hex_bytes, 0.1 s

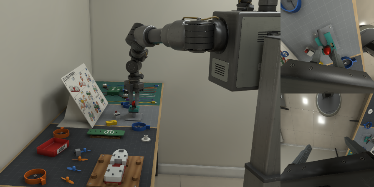R 489 145 1493, 0 100 0, -96 0 -27, 110. L -34 527 1635, 0 100 0, 74 0 -68, 33. Camera 619, 0 28 96, 100 0 0

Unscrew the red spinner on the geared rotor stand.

8008008008008008000008037F97F78067FA8BCE47
